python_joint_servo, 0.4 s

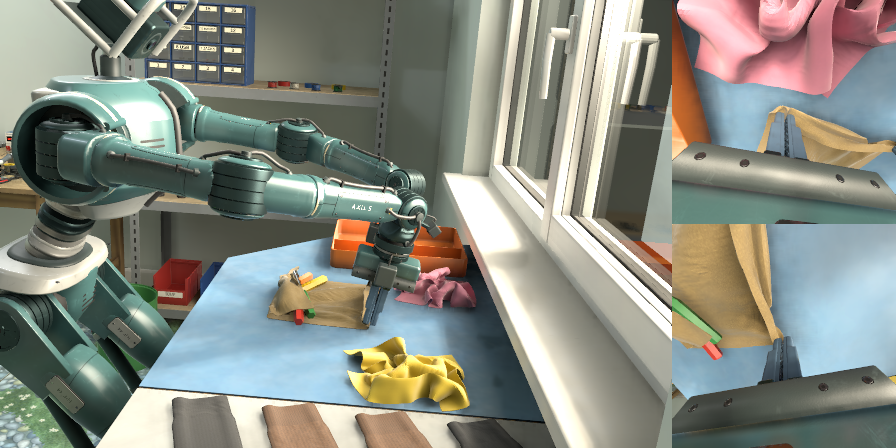R joints 87 20 -100 58 101 -88 -52, 551 -147 764, -20 1 -98, 98 -1 -20, 2. L joints 85 1 -96 41 99 -91 39, 556 39 763, -21 0 -98, 0 -100 0, 2. Torso joints 265. Base. Camera 541 -1229 1242, -6 96 -28, 100 7 6
right.servo_j([1.525, 0.348, -1.751, 1.015, 1.771, -1.534, -0.906])
right.gripper.move(0.002)
left.servo_j([1.478, 0.018, -1.680, 0.709, 1.730, -1.588, 0.684])
left.gripper.move(0.002)
torso.move(0.265)
base.move(0.000, 0.000, 0.000)

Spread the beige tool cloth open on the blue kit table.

right.servo_j([1.521, 0.338, -1.750, 0.991, 1.771, -1.536, -0.918])
right.gripper.move(0.000)
left.servo_j([1.480, 0.022, -1.684, 0.719, 1.706, -1.552, 0.688])
